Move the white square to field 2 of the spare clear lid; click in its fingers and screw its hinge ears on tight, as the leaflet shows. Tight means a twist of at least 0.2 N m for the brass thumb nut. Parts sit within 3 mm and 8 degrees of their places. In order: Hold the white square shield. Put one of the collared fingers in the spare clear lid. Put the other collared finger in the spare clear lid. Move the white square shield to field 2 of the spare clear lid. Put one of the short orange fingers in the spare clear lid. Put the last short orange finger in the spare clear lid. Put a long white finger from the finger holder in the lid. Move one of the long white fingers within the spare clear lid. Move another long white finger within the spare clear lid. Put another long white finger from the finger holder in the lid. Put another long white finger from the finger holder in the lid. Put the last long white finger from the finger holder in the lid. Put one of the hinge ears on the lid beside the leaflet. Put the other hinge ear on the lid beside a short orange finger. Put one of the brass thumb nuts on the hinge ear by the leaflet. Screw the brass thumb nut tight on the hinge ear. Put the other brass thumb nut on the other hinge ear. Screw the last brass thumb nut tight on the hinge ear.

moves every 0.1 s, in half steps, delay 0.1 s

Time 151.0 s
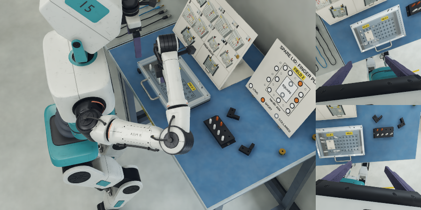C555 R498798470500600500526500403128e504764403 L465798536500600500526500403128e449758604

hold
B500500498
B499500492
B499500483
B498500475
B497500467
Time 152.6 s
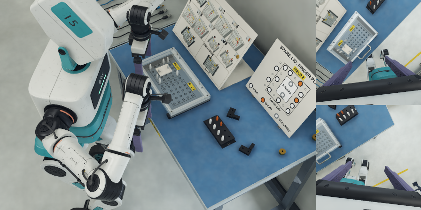C555 R472798426500600500474500403128e443765366 L476798500500600500474500403128e497758566

L500500500 B494500418
B494500418
B493501419
B493501421
B494500424
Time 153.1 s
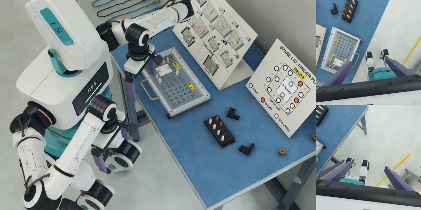C555 R444798408500600500443500418128e401765360 L472798476500600500444500417128e513758534

B495500428
B495500432
B495500437
B495500442
B496501448
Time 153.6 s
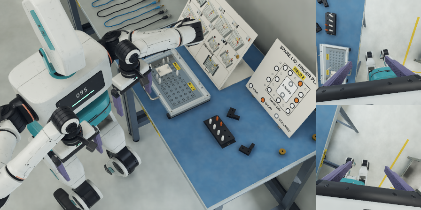C555 R423798401500600500426500432128e366765365 L465798460500600500427500432128e519758505

B497501455
R502500501 L502500501 B497500463
B497500471
B498500479
B499500487
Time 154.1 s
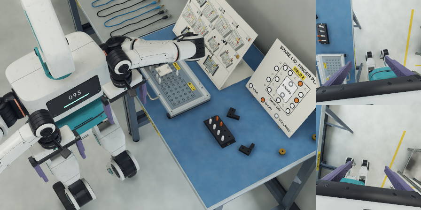C555 R410798399500600500418500443128e349765371 L460798453500600500418500442128e519758490

R502500500 B501500494
B508500499
B521500501
B535500500
B547500500
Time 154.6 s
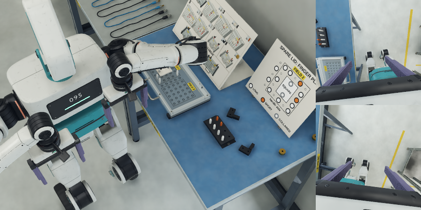C555 R414798393500600500418500443128e353765365 L464798446500600499418500443128e524758482

B555500500
B559500500
B558500500
B554500500
B546500500
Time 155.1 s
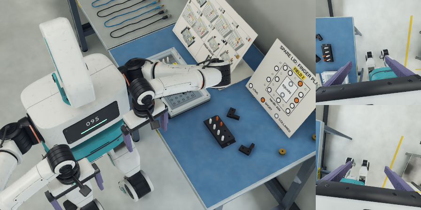C555 R433798364500600500418500443128e371765339 L484798418500600500418500443128e541758457

B534500500
B520500500
L497498505 B507500501
B500500504
B498500509
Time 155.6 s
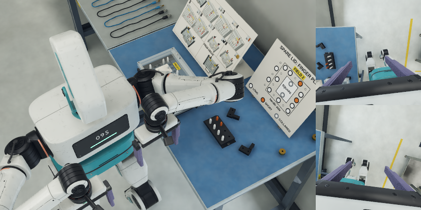C555 R438798359500600500418500443128e377765331 L488798412500600500418500443128e547758449

B499500516
B501500522
R502500501 B501500528
B501500533
L500500502 B500500539
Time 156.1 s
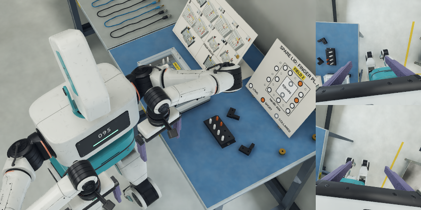C555 R448798361500600500424500435128e388765327 L492798419500600500424500434128e547758461

B500500544
B500500549
B500500554
B500500558
B500500562
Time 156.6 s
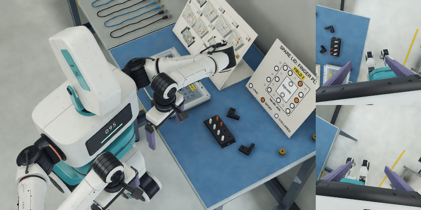C555 R465798368500600500439500421128e412764323 L496798434500600500439500421128e542758485

B500500567
B500500571
L500500502 B500500573
B500500576
B500500579
